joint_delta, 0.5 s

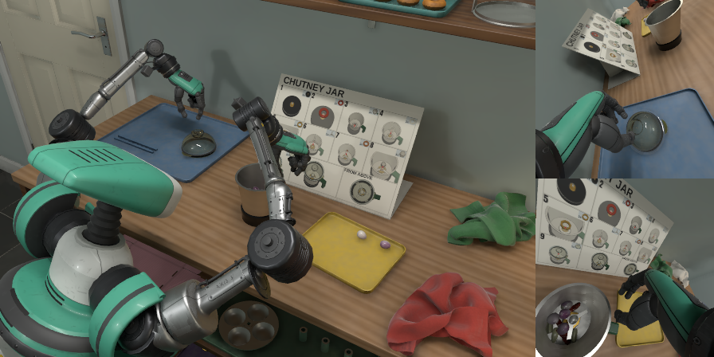R joints 152 30 -90 90 86 -95 69, 616 -80 161, 0 1 -100, 98 -20 0, 28, tips 15 25 124, 24 68 126, 6 69 125, -10 40 66, -21 39 59. L joints 139 59 -81 64 115 -94 -40, 630 368 130, -2 0 -100, -59 80 1, 16, tips 15 -25 124, 15 -68 125, 6 -44 74, -10 -40 66, -21 -39 60. Torso joints 36. Base. Camera -91 -828 878, 53 62 -58, 76 -65 0

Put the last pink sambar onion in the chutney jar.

R476516387383427433669502t500499500i499501500m500500500r500500500l500499501 L500500500500500500500499t500500500i500500500m500500500r500500500l500500500 B500500500
